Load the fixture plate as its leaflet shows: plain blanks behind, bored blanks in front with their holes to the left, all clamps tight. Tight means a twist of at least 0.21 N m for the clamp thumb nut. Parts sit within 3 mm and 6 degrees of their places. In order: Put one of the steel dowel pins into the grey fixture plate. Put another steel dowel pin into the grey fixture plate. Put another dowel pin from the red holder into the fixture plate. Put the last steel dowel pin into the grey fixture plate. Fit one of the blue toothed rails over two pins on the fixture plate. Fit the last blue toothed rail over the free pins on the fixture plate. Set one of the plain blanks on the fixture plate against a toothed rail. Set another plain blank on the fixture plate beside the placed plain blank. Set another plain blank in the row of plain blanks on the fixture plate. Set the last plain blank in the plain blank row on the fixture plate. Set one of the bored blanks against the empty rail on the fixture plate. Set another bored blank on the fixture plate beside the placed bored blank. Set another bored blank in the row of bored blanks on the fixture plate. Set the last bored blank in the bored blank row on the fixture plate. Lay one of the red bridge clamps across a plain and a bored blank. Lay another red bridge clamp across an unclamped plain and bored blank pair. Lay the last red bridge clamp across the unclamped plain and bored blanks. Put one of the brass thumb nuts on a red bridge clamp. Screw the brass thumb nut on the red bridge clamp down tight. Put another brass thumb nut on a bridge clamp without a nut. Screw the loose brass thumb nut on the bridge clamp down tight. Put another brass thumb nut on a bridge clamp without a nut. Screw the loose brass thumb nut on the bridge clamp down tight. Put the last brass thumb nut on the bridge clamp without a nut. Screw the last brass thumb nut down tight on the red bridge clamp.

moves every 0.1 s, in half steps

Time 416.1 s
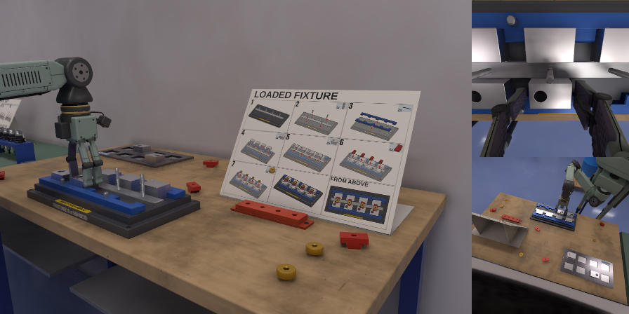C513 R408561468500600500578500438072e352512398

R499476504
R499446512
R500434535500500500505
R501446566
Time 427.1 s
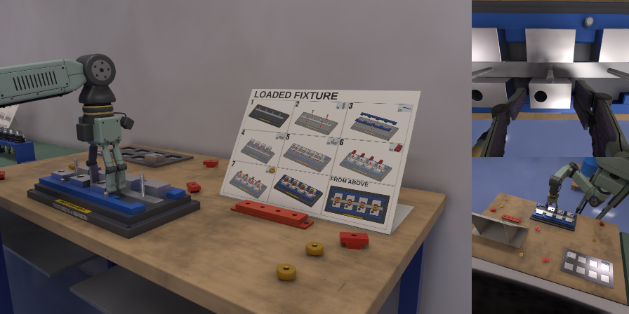C513 R426560454500600500579500438072e356515398

R500444510500492500500
R501436531500476500505
R502450562500452500500
R504472589500430500500
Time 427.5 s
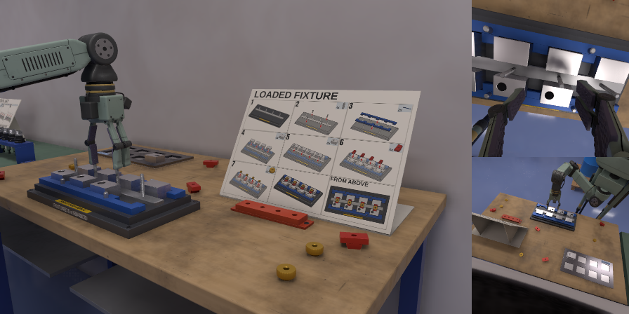C513 R426548463500600500592500460077e361511402

R505488610500412500500
R505500618500408500497
R504504624500404500500e578488563
R502506622500404500500e568480567
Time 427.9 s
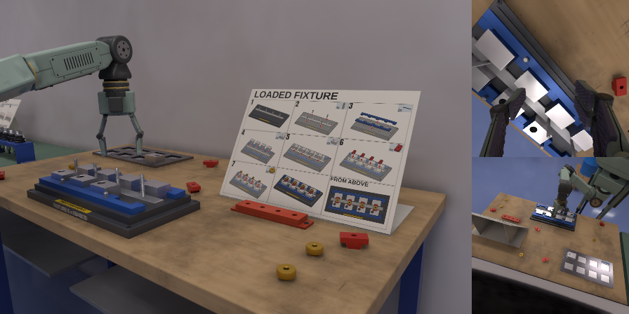C513 R427548488500600499596500527074e378510413

R503508620502404500500e573498573
R504512622502402500500
R505512618500406500500
R504510622500404500500
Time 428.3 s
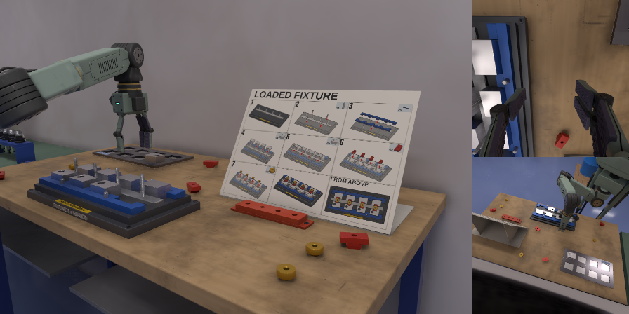C513 R428550514500600499555501584074e394512430

R503510620502406500500e551496596
R505512620502406499500e539488595
R505510620502404499500e539502604
R505510620502404499500e538514610
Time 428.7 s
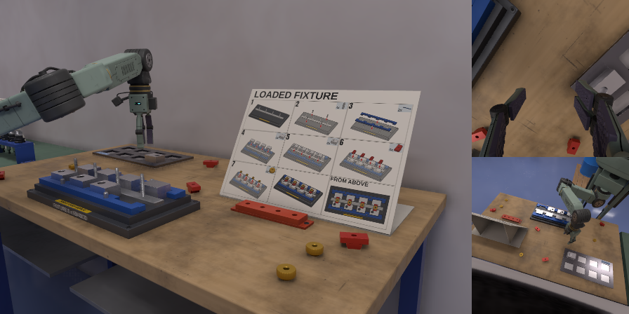C513 R429553540499600500487500599074e404512452

R504512622502404500500e533520614
R504514614500410498500
R505518604500418498500
R504528579502436499500
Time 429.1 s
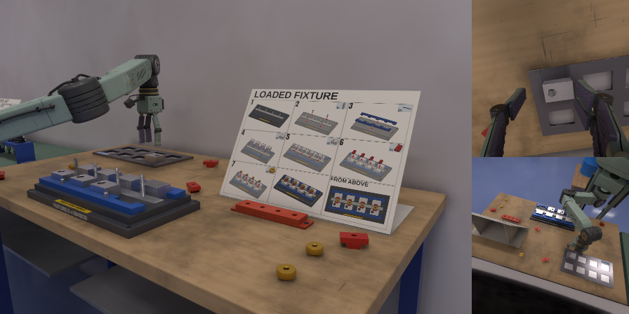C513 R429556563499600499431500572074e410516476

R505546542502466499500
R504546517502486499500
R501526504
hold
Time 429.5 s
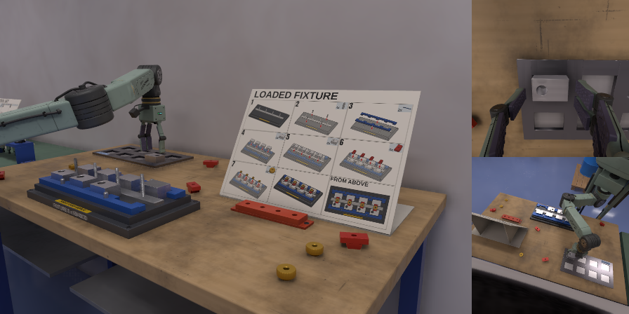C513 R430563567499600499423500564074e411520481

hold
hold
R502512500
R502522500
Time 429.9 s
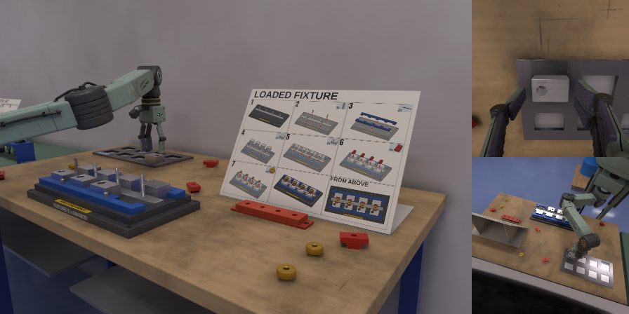C513 R430565567500600500423500564074e411521480

R502526500
R502520500500500500490
R500514500
R500508500
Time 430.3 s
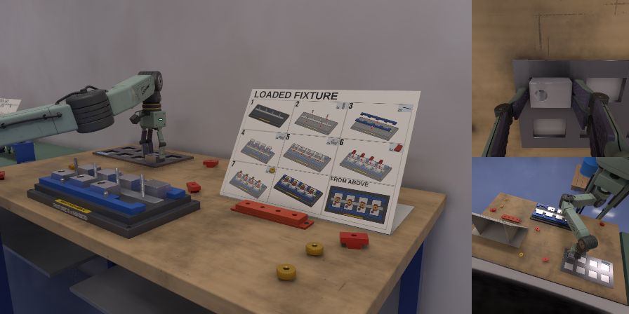C513 R430568567500600500423500564064e411523480

R500504500
hold
R500500500500500500460
R500500500500500500460
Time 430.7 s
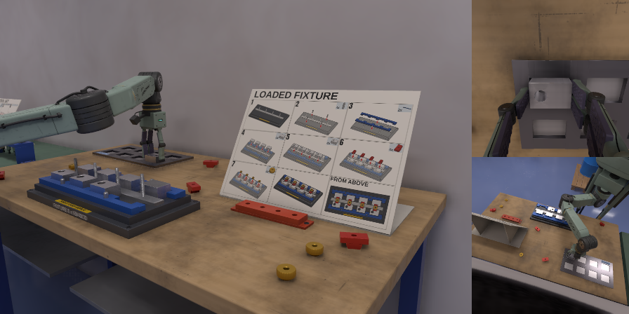C513 R430569567500600500423500564060e412523480

R500500500500500500460
R500500500500500500490
R500498500500500500490
R500486500500500500490
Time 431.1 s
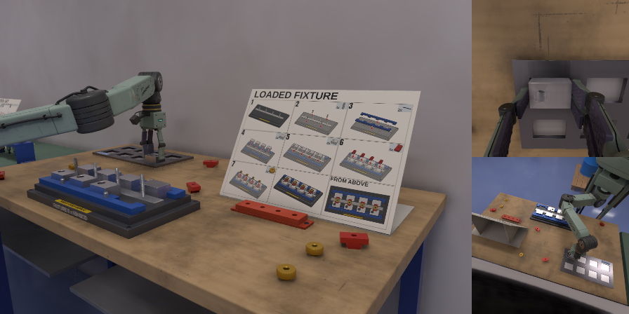C513 R430569567500600500423500564059e412523480

R500468500
R500448500
R500440500
R500458500
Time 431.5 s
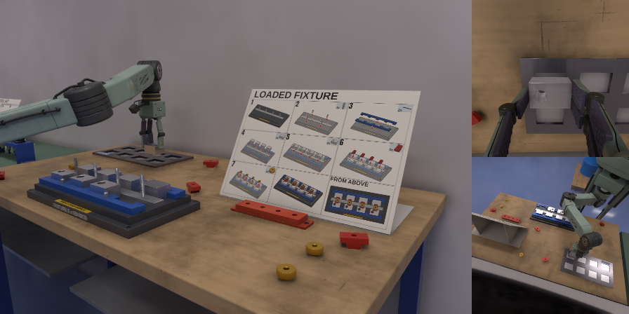C513 R430558567500600500423500564059e411518481

hold
hold
hold
R503492462500526500500
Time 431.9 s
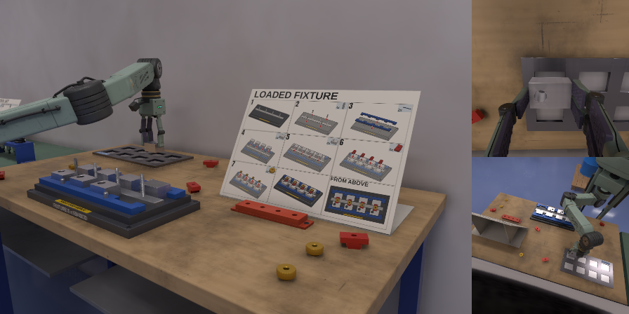C513 R430558567500600500424500565059e410518481

R508486422500554500500
R513480390502576500500
R515480376500586500500
R514480370500590502500
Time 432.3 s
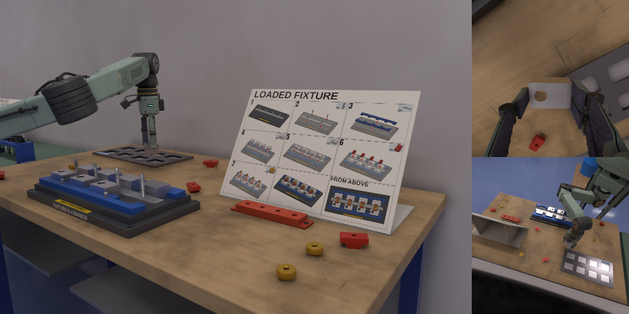C513 R432554546501600501464500593059e408515461

R514480372500588502500
R514480372498590501500
R514478372498592501500
R514478370500592502500
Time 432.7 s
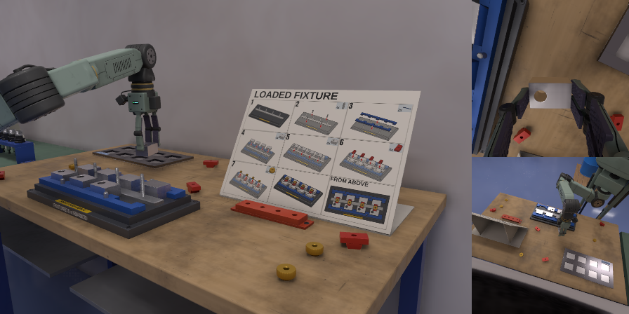C513 R435550516500600500537500593059e399511439

R514480370500590500500
R514480372500588500500
R514478372500590502500
R515478374498588501500
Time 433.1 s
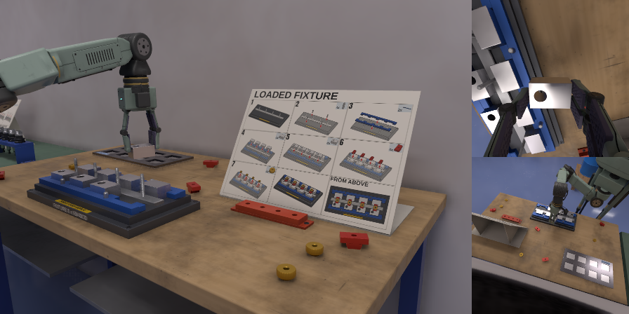C513 R438546492500600501582499558059e385507421

R516480370498590501500
R513482374500588500500
R513484374498590500500
R514484370498590500500e451500464
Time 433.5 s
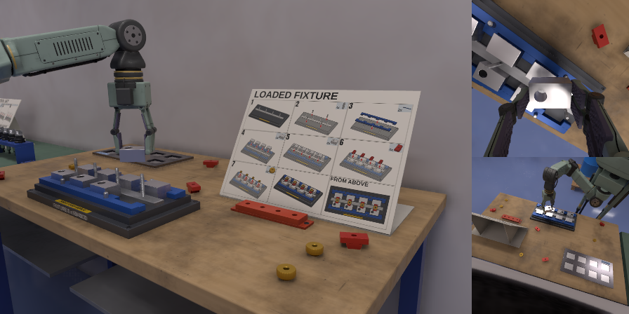C513 R441542461500600500599500487059e371503411

R515488374498588500500e460508470
R513500392500576500500
R508514420500556500500
R505538452498534500500
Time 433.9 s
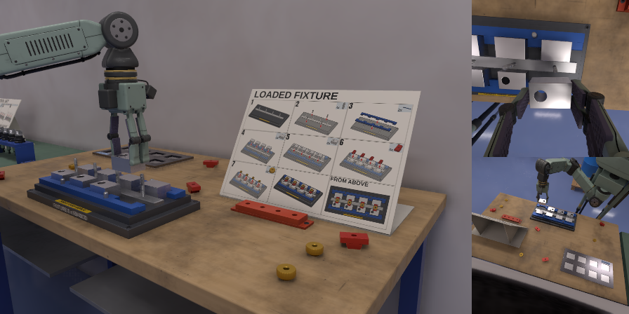C513 R443543440500600501580500440059e364505406

R503556480498514500500
R501552496
R500532502
R500514502
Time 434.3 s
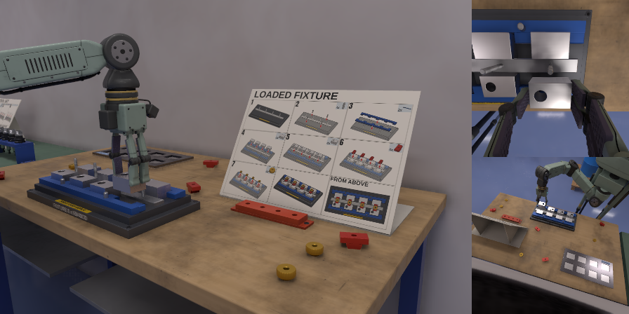C513 R444553439500600500578500438059e363509403

hold
hold
hold
R498510500
R498522500
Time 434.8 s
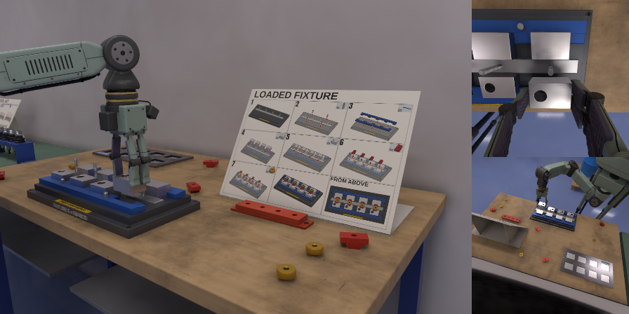C513 R444554439500600500579500438059e362509403

R500528500
R500528498
R500526498
R500520500
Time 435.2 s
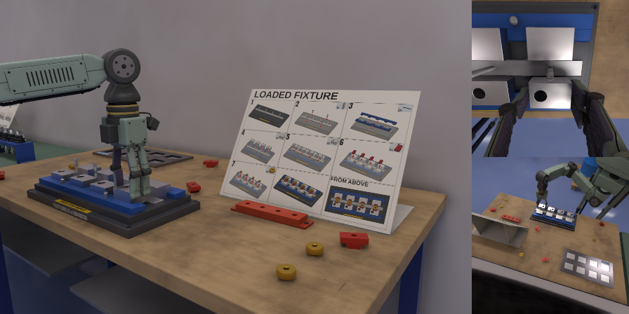C513 R444559439500600500578500438059e362512402

R500510502
hold
hold
R500502500500500500514
R500502500500500500512
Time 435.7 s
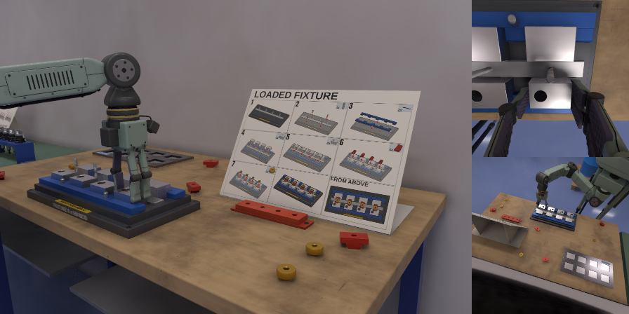C513 R444561439500600500578500438060e362513402

hold
hold
hold
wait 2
R500498500
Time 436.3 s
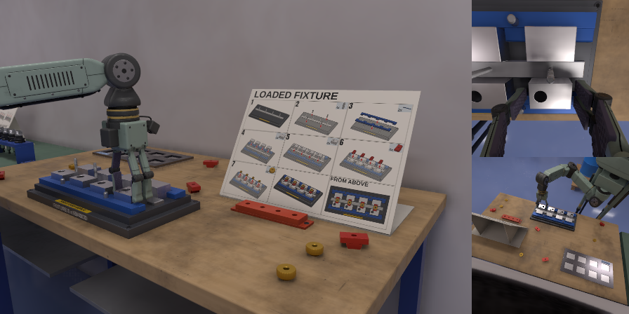C513 R444561439500600500578500438072e362513402

R500496500
R500494500
R502474499500502500500
R507442497500506500500
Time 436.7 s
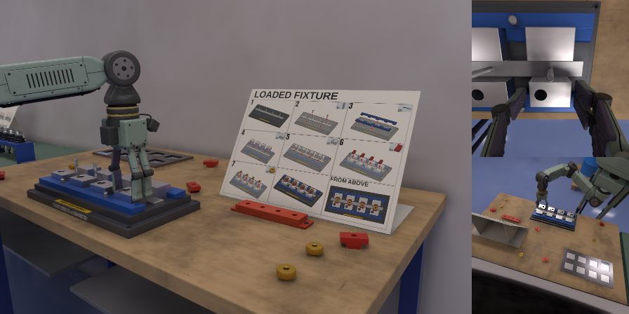C513 R444560439500600500578500438072e362512402

R526430494500524500470
R552446488500552500500
R578476481500576500500
R594504477500590500500
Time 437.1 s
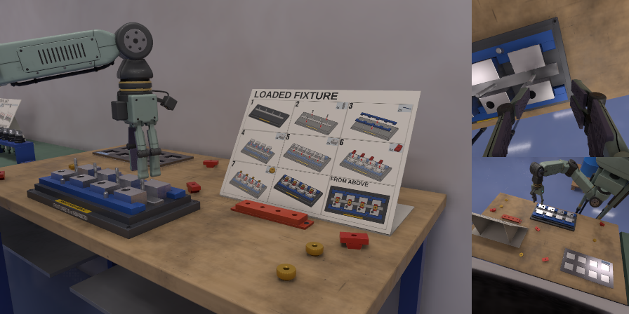C513 R454548436500600501553500415058e370506409

R601524474500596500500
R605538473498600500500
R599542474498594500500
R583538478497580497500
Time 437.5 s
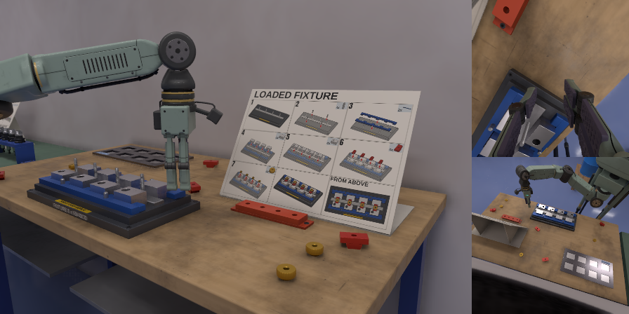C513 R475554431499600501485501401042e387509423

R557526485497556497500
hold
R507504497499508498500
hold
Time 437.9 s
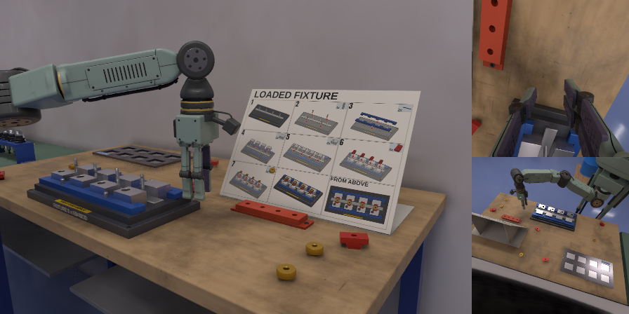C513 R482557429500600501461500408042e393512429

hold
B500499500
B501496501
B502491502
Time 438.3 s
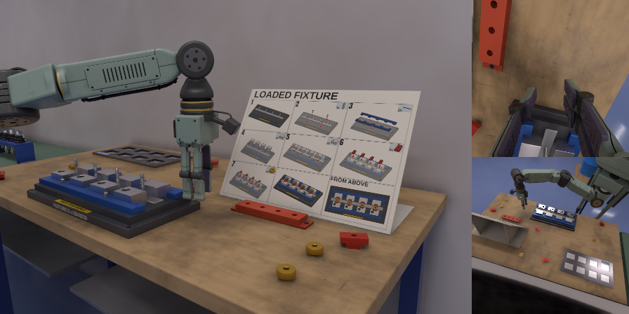C513 R482557429500600500461500408042e394512429

B504487504
B505482505
B506478506
B506474507
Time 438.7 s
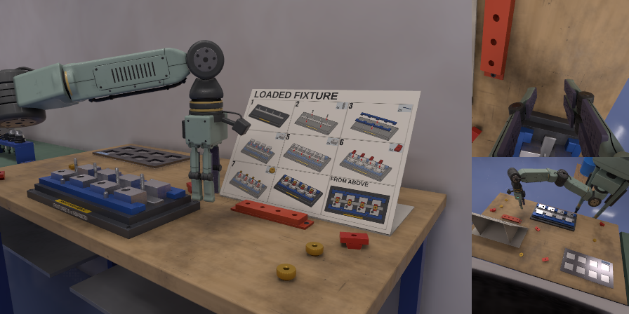C513 R488557426500600500462500407042e399512425

B507471509
B509467510
B510465510
B510463510
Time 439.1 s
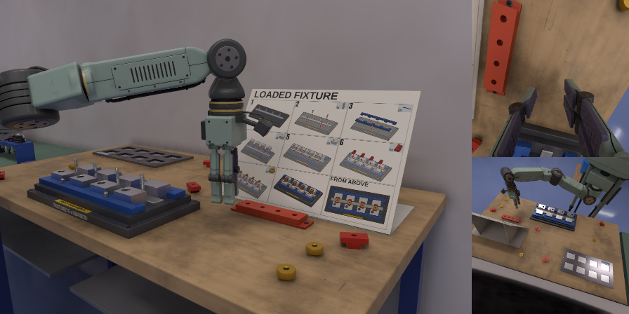C513 R498557422500600500465500406042e409512418

B510461511
B511458512
B512456513
B512455513
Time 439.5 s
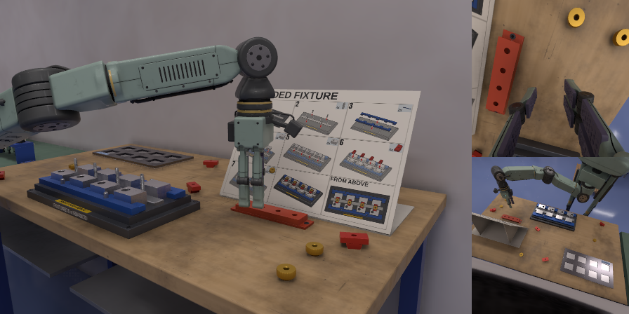C513 R511557416500600500468500405042e422512409

B512455512
B512455512
B512456513
B512457513
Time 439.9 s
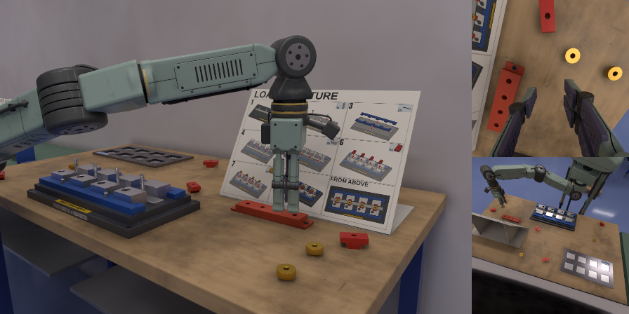C513 R525557410500600500471500404042e437512400

R500498502 B511458512
B510461511
B510463510
B509466509
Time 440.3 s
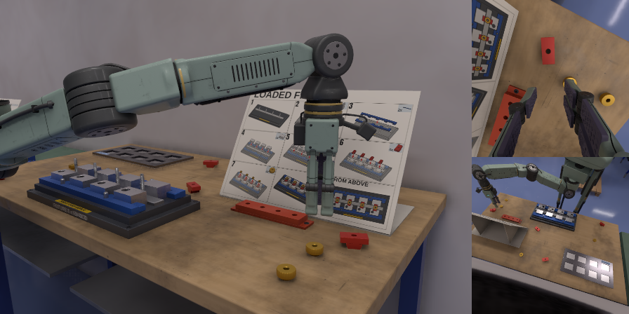C513 R539557406500600500475500403042e450512393

B508468509
B507472508
B507476507
B506480506
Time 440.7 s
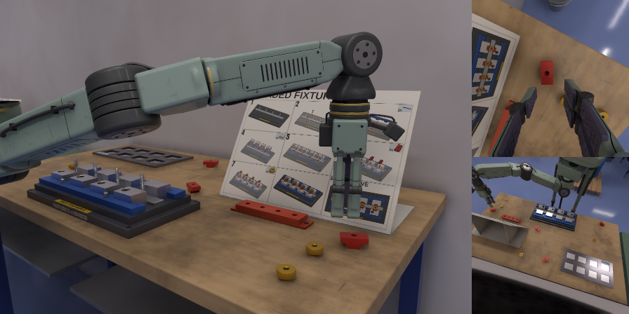C513 R548557403500600500477500403042e460512388

B504485505
B503489503
B502493502
hold
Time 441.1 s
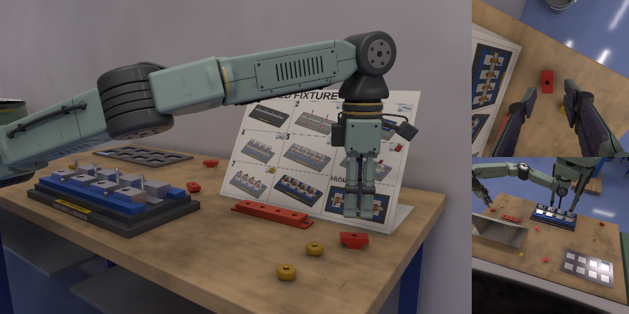C513 R552557402500600500478500402042e465512386

hold
hold
hold
hold
hold
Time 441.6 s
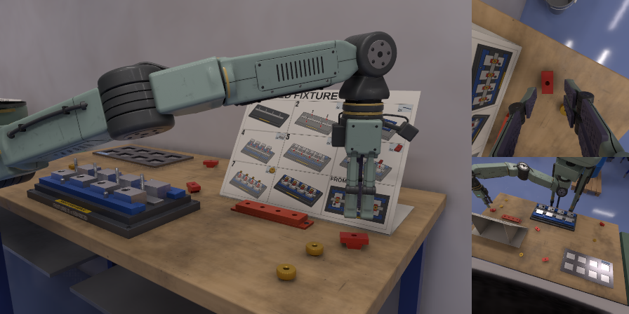C513 R552557402500600500478500402042e465512386

R500504502
R501524506
R500544510
R500552508
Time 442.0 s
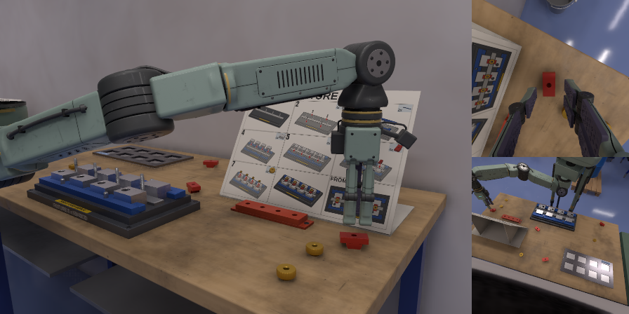C513 R552562403500600500478500402042e465514384

R499546504
R500534502500498500500
R500524500500498500486
R500514500
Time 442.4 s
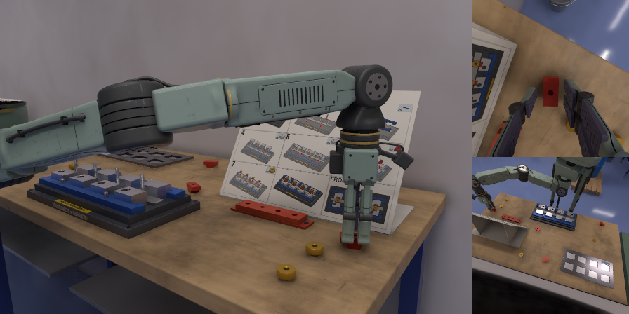C513 R552570404500600500479500402040e465517382

R500508500
hold
hold
R500500500500500500472
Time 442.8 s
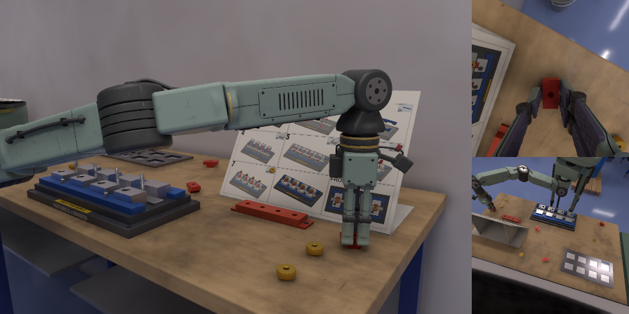C513 R552571404500600500479500402027e465518382

hold
hold
hold
R500498500
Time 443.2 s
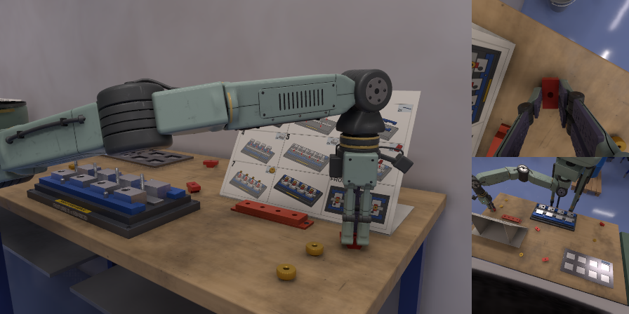C513 R552571404500600500479500402024e465518382

R500486500
R500470500
R500452500
R500446500
